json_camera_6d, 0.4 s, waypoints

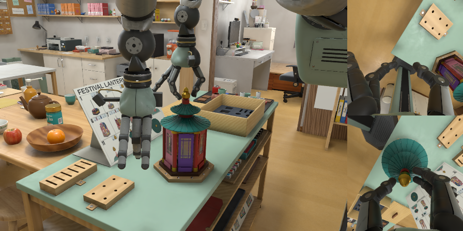R 38 -75 917, -1 94 33, -98 7 -20, 37, tips 0 -29 145, 23 25 147, 0 25 147, -23 99 132. L -80 74 655, -2 95 33, -1 -33 95, 33, tips 0 26 144, 23 -103 129, 0 -24 147, -23 -103 129. Base. Camera 1310, 1 -94 -33
{"right": {"position": [0.038, -0.075, 0.917], "rotation": [0.215, 0.326, -0.921, -0.977, 0.066, -0.205], "gripper": 0.037, "thumb": [0.000, -0.029, 0.145], "index": [0.023, 0.025, 0.147], "middle": [0.000, 0.025, 0.147], "ring": [-0.023, 0.099, 0.132]}, "left": {"position": [-0.080, 0.074, 0.655], "rotation": [-1.000, -0.015, -0.013, -0.007, -0.327, 0.945], "gripper": 0.033, "thumb": [0.000, 0.026, 0.144], "index": [0.023, -0.103, 0.129], "middle": [0.000, -0.024, 0.147], "ring": [-0.023, -0.103, 0.129]}, "base": [0.000, 0.000, 0.000]}

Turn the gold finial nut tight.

{"right": {"position": [0.033, -0.074, 0.914], "rotation": [0.882, 0.158, -0.444, -0.471, 0.290, -0.833], "gripper": 0.035, "thumb": [0.000, -0.027, 0.145], "index": [0.023, 0.025, 0.147], "middle": [0.000, 0.025, 0.147], "ring": [-0.023, 0.102, 0.130]}, "left": {"position": [-0.080, 0.074, 0.656], "rotation": [-1.000, -0.016, -0.013, -0.007, -0.325, 0.946], "gripper": 0.033, "thumb": [0.000, 0.026, 0.145], "index": [0.023, -0.103, 0.129], "middle": [0.000, -0.025, 0.146], "ring": [-0.023, -0.102, 0.129]}, "base": [0.000, 0.000, 0.000]}
